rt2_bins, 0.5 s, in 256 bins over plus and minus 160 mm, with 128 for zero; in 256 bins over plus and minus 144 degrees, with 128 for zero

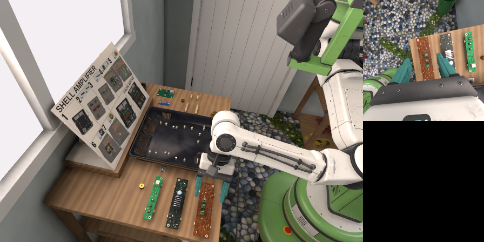R 545 445 128, -7 42 -91, 99 17 0, 66. Base. Camera 548 789 778, 21 -66 -72, -93 -37 7

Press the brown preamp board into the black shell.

0 127 127 110 128 128 128 76 128 128 128
